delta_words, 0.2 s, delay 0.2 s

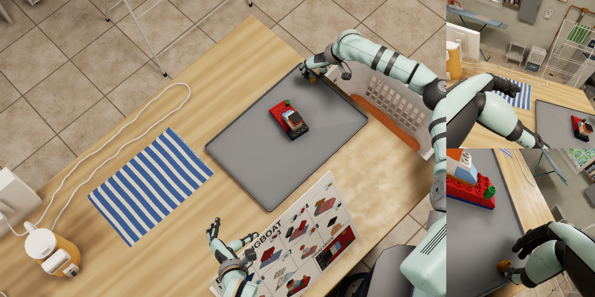R 164 1656 953, 0 100 0, -98 0 17, 23, tips 12 21 104, 21 58 105, 5 57 105. L -72 1339 367, 43 53 73, 90 -19 -39, 81, tips 13 10 103, 18 -89 104, 3 -90 105. Base. Camera 1701, -7 92 39, 100 8 0

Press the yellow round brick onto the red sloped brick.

R right 1 down 19 tipaway 0t500500500i500500500m499500500 L right 0i500500500m500500500 B500500500
